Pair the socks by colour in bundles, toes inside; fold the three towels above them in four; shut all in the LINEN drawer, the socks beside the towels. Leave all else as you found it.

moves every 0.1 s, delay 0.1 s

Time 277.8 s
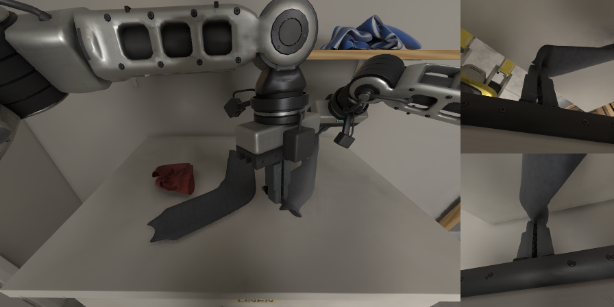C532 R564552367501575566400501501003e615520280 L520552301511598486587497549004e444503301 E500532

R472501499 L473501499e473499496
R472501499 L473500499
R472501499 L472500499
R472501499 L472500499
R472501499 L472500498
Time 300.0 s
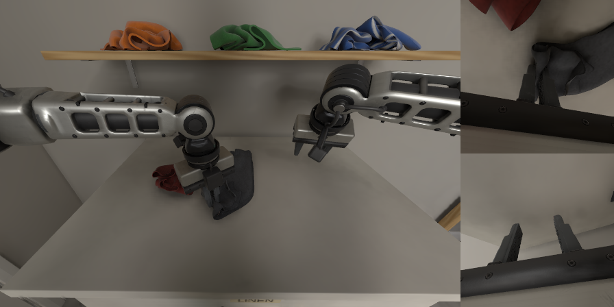C532 R557561351513587548404500527049e610519286 L492578323507600505586491551008e418518301 E500532

hold
hold
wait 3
L502498501500497501500
L504492503500494501500
L505488504499493500500
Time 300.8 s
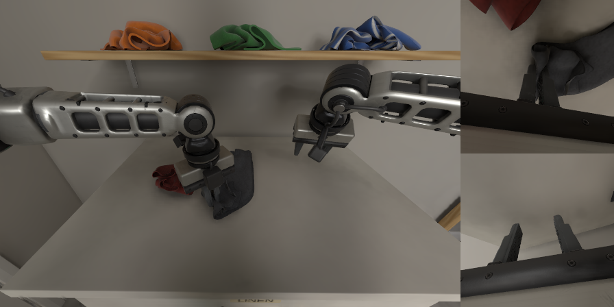C532 R557561351513587548404500527049e610519286 L492578323507600505585491552007e419518301 E500532

L506487504499493500500
L507488506499492501500
L508489506498490502500
L508490506498489503500
L509490506498488503500
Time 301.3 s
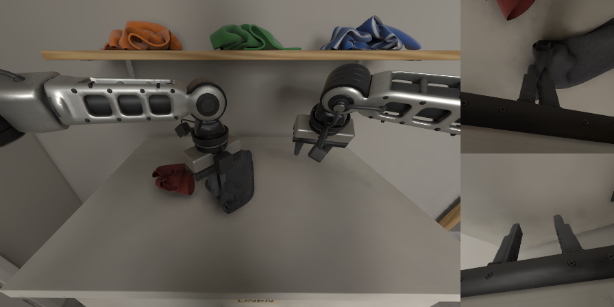C532 R557561351513587548404500527049e610519286 L496571326505600503576494565007e424514302 E500532

L509490506498488503500
L508491507498489502500
L508495510499488501500e516493501
L510498512499487500500e516497502
L510498513500487500500e516500503
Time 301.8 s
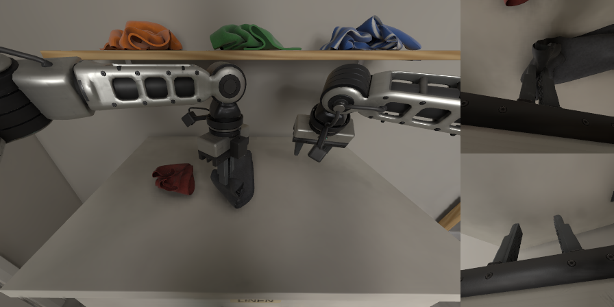C532 R557561351513587548404500527049e610519285 L501567330500600500559500580007e434511303 E500532

L510499513500487500500e515500502
L510499514500487500500
L509499513501488500500
L507502512501489500500
L505504512500490500500
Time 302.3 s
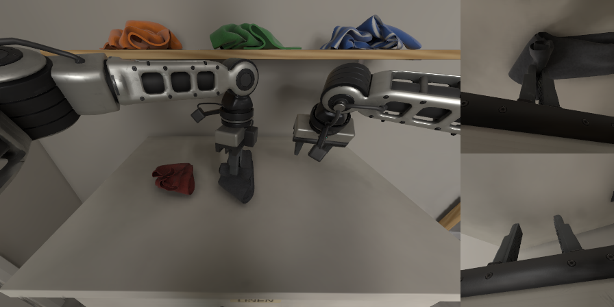C532 R557561351513587548404500527049e610519285 L506566337499600500538500592007e442511304 E500532

L505505512500490500500
L505505511500490500500
L504505511500490500500
L504506511501490500500
L504508510501492500500
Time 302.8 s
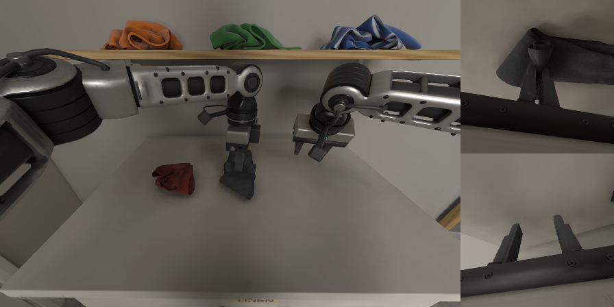C532 R557561351513587548404500527049e610519286 L509568343499600499520501598007e448513305 E500532

L504511509500495500500
L503512510500496500500
L503512509500496500500
L502507506
hold
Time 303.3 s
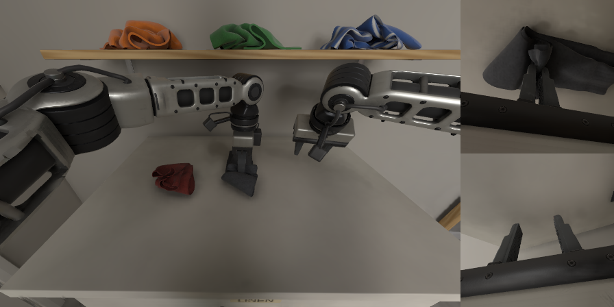C532 R557561351513587548404500527049e610519285 L511574349499600499509501600007e453517306 E500532

hold
hold
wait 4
L500500500500499500518
hold
hold
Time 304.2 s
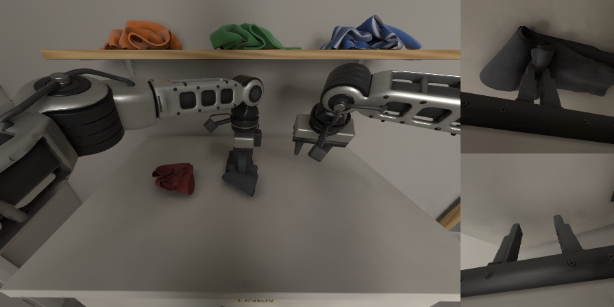C532 R557561351513587548404500527049e610519285 L511574349499600499508501600023e453518306 E500532

hold
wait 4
R500500500498505500497 L500495500502500499500
R500500500495510501500 L500489501504500499500
R499499500495511502500 L500486502504500499500
R500499500495511502500 L500487501503501499500e496489497
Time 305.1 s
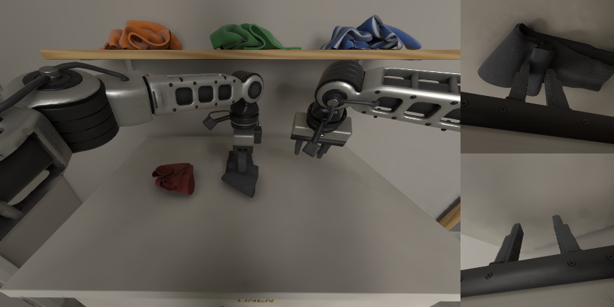C532 R557561351516589543407500536046e608518287 L511571350500600503507497600025e452516306 E500532

R500500499495512505500 L497488498503504499500
R500501499496512508500 L493490495503507498500
R500501499497512509500 L492490494502509496500
R500501499497512510500 L492490494502509496500
R500501498497512510500 L493490494502509497500
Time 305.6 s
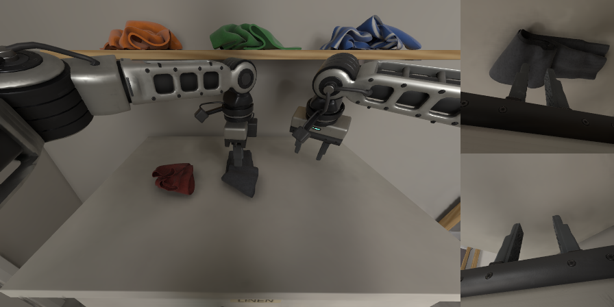C532 R557561351513594532418492556046e605518289 L508565348506600508518491598025e445512305 E500532

R500501498497513509500 L493490493502509497500
R500501499497513509500 L492491493502509497500
R499501499497512509500 L491491493502509497500
R496501500497512509500 L486492491501510499500
R491500501497512509500e497498502 L480494489500511501500
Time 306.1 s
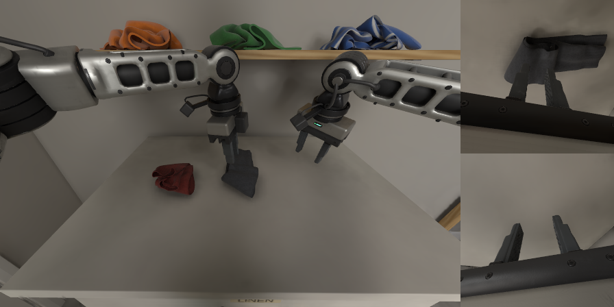C532 R556562350503597524436483575046e607520289 L503560344513599511535485593025e434510303 E500532

R488501502497512509500 L478494488500511502500
R488501502497512509500 L478494487500511502500
R489501502496512509500 L478495487500511502500e478496491
R489500502497512509500 L477495488499511502500
R489501502497512509500 L477495488499511502500
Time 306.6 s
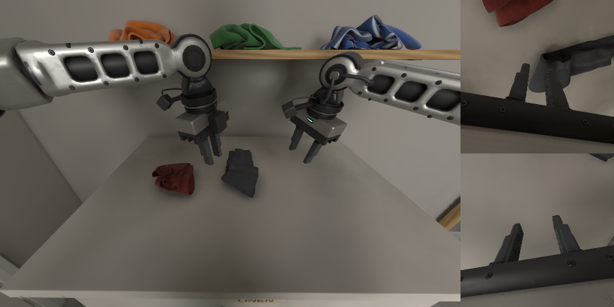C532 R550562351490598518459479589046e605521290 L491556337512599509554486583025e422509299 E500532

R489502502497512508500 L477495488500511502500
R488501502497512508500 L478494488500511502500
R489500502497512509500 L478494487500511502500
R489500502497512509500 L478495487500512502500
R489501503497512509500 L477495488500512502500
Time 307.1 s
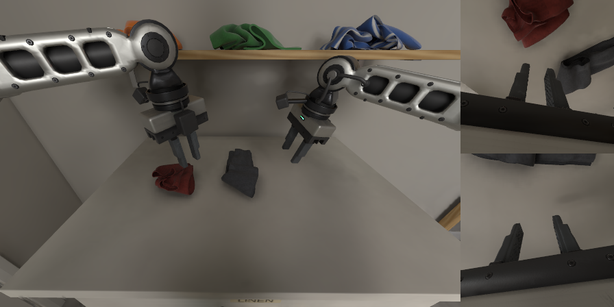C532 R544562352478596516484480597046e604523291 L479553330510599507571488569025e411509294 E500532

R489501503497512509500 L477495488500511502500
R489500503497513508500 L477495488500511502500
R489500502497513508500 L478494488500511502500e483499486
R488500503497511509500 L478494488500511502500
R485502509497509509500 L480496491501512503500
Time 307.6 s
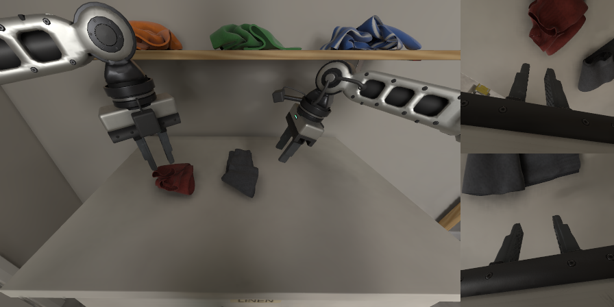C532 R538563354467593517511486598046e604525292 L466550323508600505585490552025e401510287 E500532

R482503515497507508500 L483498494503513503500
R480503517497505507500 L484498496504513503500
R480503517498505507500 L484498496504513504500
R481504517498505508500 L484498496504513504500
R481503517498505508500 L485497495503513504500
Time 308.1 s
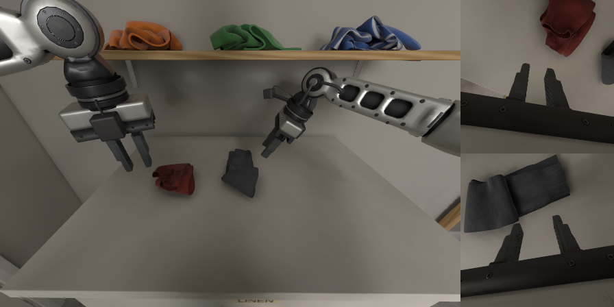C532 R527564362455588517524494597046e597528297 L456549320504599510596493528025e394512281 E500532

R480503516498505507500 L485497495503513504500
R480503517498505507500 L484498496504513503500
R481503517498505508500 L484498496504513503500
R482502516498505508500 L486498496503512503500
R489501510 L492499498502507502500
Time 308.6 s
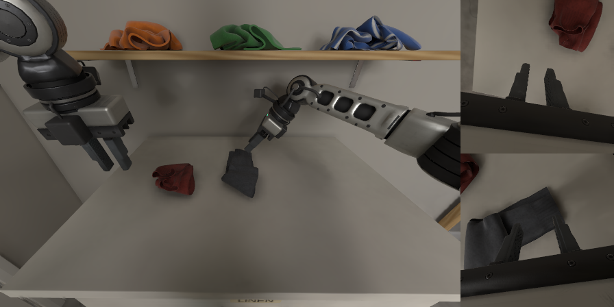C532 R517566371444581517534503594046e588532302 L448548317501599517600498503025e388514274 E500532

R497501503500501501500 L497500500501502501500
L500500500
hold
R499501501
R495505506499498500500
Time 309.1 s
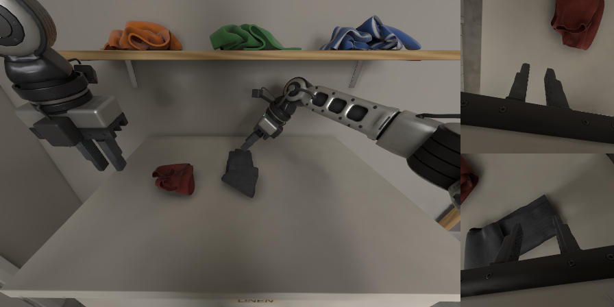C532 R515566373443580518535504593046e586533303 L446548317500598518600500499025e387515273 E500532

R491509512498496499500
R489511514497496499500
R489511513497497499500
R493512508498498499500
R497512503
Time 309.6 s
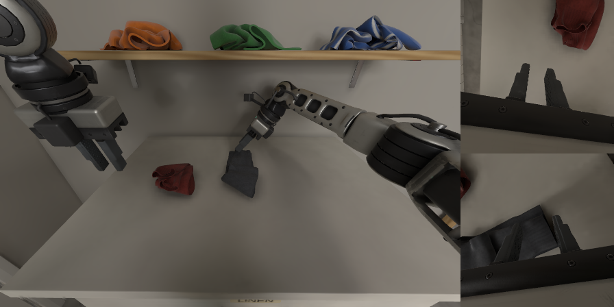C532 R510571379443581511530508595046e572534307 L446548317500598518600500499025e387515273 E500532

R499512502
R499511502
R499508501
R500505501
R500504500
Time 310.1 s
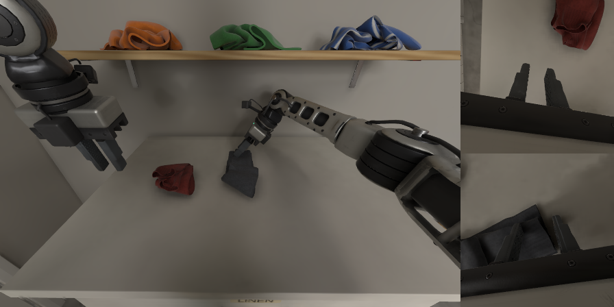C532 R509577380443582510529508595046e569536308 L446548317500598518600500499025e387515273 E500532

R500504500
hold
hold
hold
R499503499501500500495
R499504498
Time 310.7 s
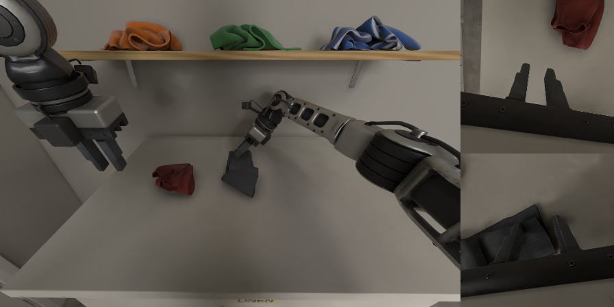C532 R509577380443581510529509595046e569537308 L446548317500598518600500499025e387515273 E500532

R499504498501501499495
R500504498
R500504498501500499495
R499505497
R500505497501501499495
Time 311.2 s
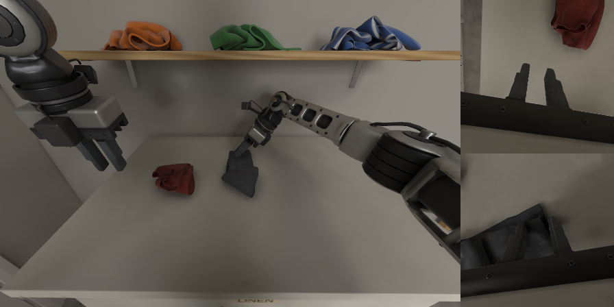C532 R509577379443581512530507595032e572537308 L446548317500598518600500499025e387515273 E500532

R500505497
R500506498500500499495
R499506497500500499500
R500506497501501499495
R500506497
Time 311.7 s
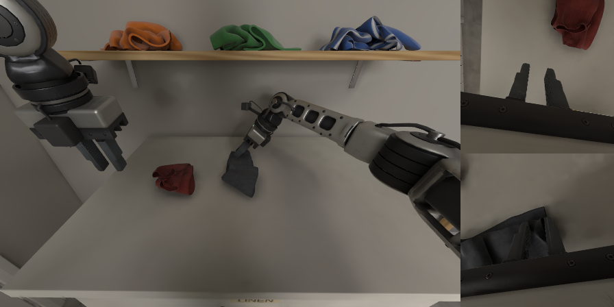C532 R509577378443581514531505595022e574537307 L446548317500598518600500499025e387515273 E500532

R500507497500500498495
R500507497500500498500
R500507498500500499496
hold
R501507500499500499497
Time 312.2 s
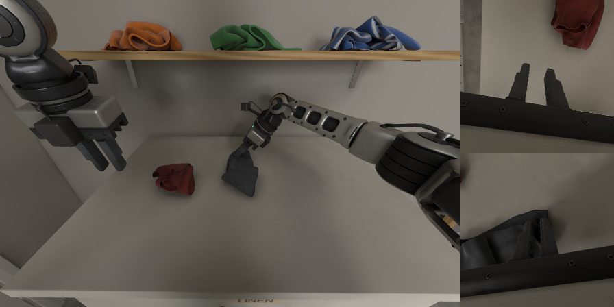C532 R508577377444581516532504595010e577537307 L446548317500598518600500499025e387515273 E500532

hold
R501507500500500498497
hold
hold
R501507500499500499500
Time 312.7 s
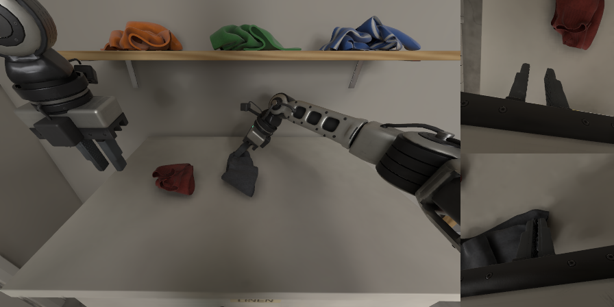C532 R508577376444581516532503595005e577537307 L446548317500598518600500499025e387515273 E500532

hold
R501507500499500499505
hold
hold
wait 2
R501501497500501498500
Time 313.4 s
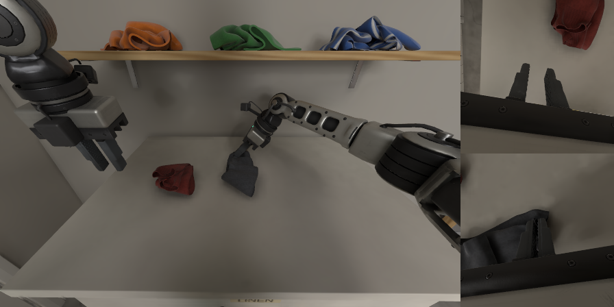C532 R508577376444581515532504595005e577537307 L446548317500598518600500499025e387515273 E500532

R501495494
R501490493
R501486493501501499500
R501486491502502500500
R501488489503502501500
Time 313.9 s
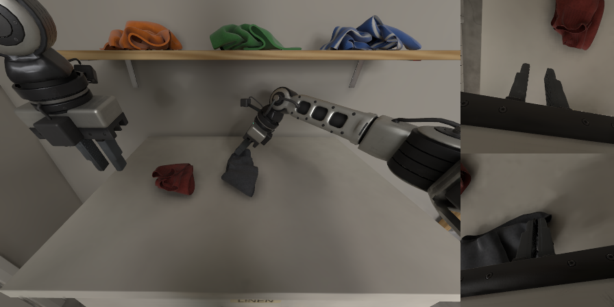C532 R509572373446582518534502594004e580535305 L446548317500598518600500499025e387515273 E500532

R500489488504502501500
R500489489504502501500e515491494
R500489488503502501500
R500489488503502501500
R500492487504502500500
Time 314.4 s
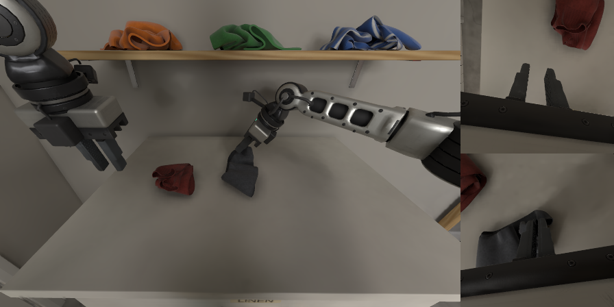C532 R509566366445580525538496593004e589531302 L446548317500598518600500499025e387515273 E500532

R500495486504503499500
R500496485503503499500
R500497485503503499500
R500497486504503498500
R501496487504503498500
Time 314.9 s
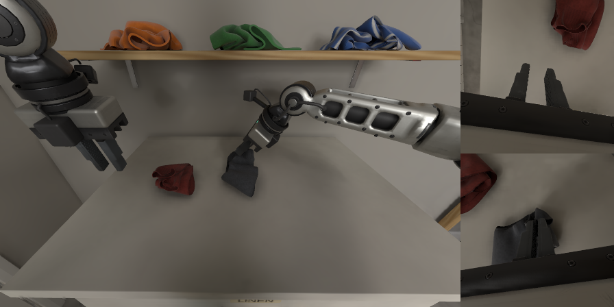C532 R509564358448579534543489590004e595528298 L446548317500598518600500499025e387515273 E500532

R500498491
hold
R500500500
hold
hold
R500500495501501499500
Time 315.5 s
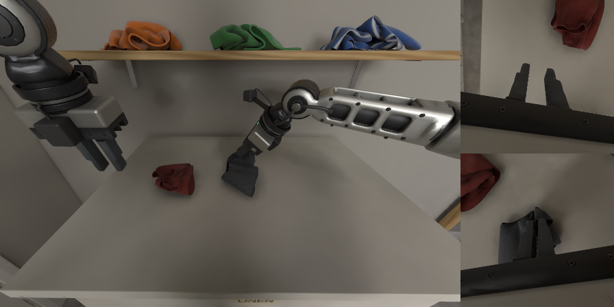C532 R509563355450578537544486589004e597526297 L446548317500598518600500499025e387515273 E500532

R500501490502502498500
R501501488502502497500
R501501488502502497500
R501501488502502497500
R500502487502502497500
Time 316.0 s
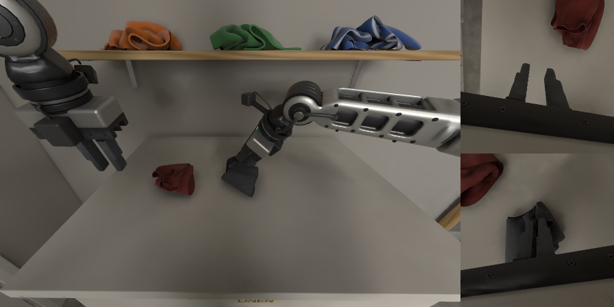C532 R509563350455579541547481587004e599524296 L446548317500598518600500499025e387515273 E500532

R500505487502502496500
R500508487503503495500
R500510487504504495500e498493500
R500510487504504495500
R500510490503502496500
